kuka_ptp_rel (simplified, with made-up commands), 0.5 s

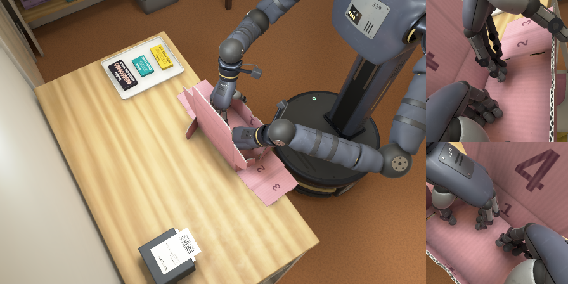R joints 40 13 -33 95 38 -95 27, 535 -40 834, -31 15 -94, 91 34 -25, 91, tips 14 -7 124, 21 98 125, 4 98 126, -13 99 122, -28 97 106. L joints 49 30 -57 91 60 -60 -2, 568 58 797, -3 -6 -100, -65 76 -3, 35, tips 17 -23 124, 21 -73 125, 4 -73 125, -12 -75 121, -27 -77 109. Torso joints 634. Base. Camera 938 506 1891, -24 -41 -88, -86 52 -1

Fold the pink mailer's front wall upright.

R: PTP_REL {A1 7.18, A2 1.15, A3 -8.89, A4 -10.17, A5 8.88, A6 -0.22, A7 5.58}
R: GRIP(78.3)
R: SET_thumb({thumb_x -0.2, thumb_y 2.4, thumb_z 0.6})
L: PTP_REL {A1 0.16, A2 -0.09, A3 0.03, A4 -0.18, A5 0.17, A6 -0.13, A7 -0.09}
L: GRIP(37.8)
SET_torso({t1 -1.6})
